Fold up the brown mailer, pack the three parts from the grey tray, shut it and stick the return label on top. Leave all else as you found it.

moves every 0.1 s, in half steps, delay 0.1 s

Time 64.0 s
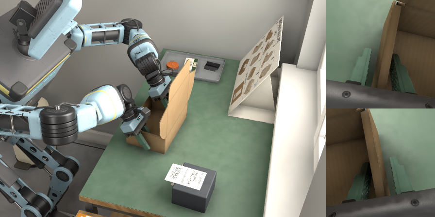C538 R491758523548585480462500408031e431687468 L515756575549585481463500407030e467716659

R473420510e485446497 L475420512
R473426508503504500503 L477424518502500501500
R481450496520518507500 L490446549505504503500
R490478483537532516506 L502474584507508507500
R496486475547540521500 L510482605508508510500
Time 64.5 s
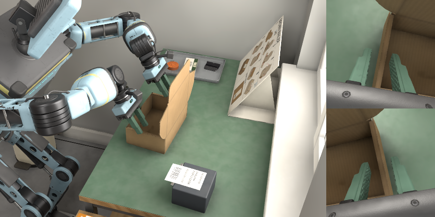C538 R485740524546587482457505410034e427677466 L509738581548585481462501407030e465708664

R496488475549542520504 L510484605509510511506
R493488475549542520500 L508486603513514516500
R494488474548542519504 L510490605519520521516
R496488475548540519500 L509492602523524526500
R496488475547540521504 L508496596525528530510
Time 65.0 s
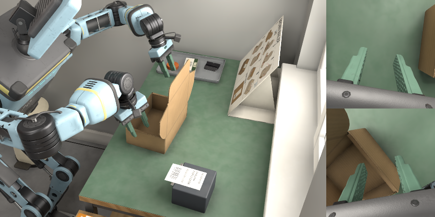C538 R484736517527596510424527441045e422685451 L511734609534593486450505413047e451704679

R493488475547540521500 L508498589529530532500
R493488475548542519503 L507500583529532532511e518494485
R494486474549542520500 L505500579529532532500e524490480
R496486475548540519504e461528458 L506500578530530531510
R500488476545536517500 L507506576528526527500
